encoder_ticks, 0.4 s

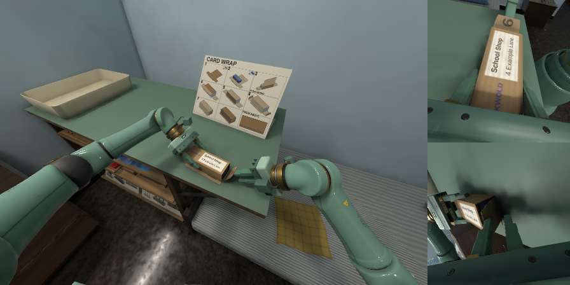R joints 36 25 -33 124 -152 88 49, 470 -26 46, 29 72 -63, -23 -59 -77, 19. L joints 67 36 -56 76 -98 101 -114, 528 120 32, -30 -76 -58, -93 37 -1, 62. Torso joints 220. Base. Camera 200 14 456, 70 13 -70, 18 -98 0
2457,2337,1667,3454,321,3050,2601,19,2814,2456,1414,2918,936,3199,754,62,220,0,0,2048

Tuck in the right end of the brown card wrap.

2461,2283,1660,3421,314,3008,2601,20,2816,2456,1412,2921,932,3199,760,58,220,0,0,2048
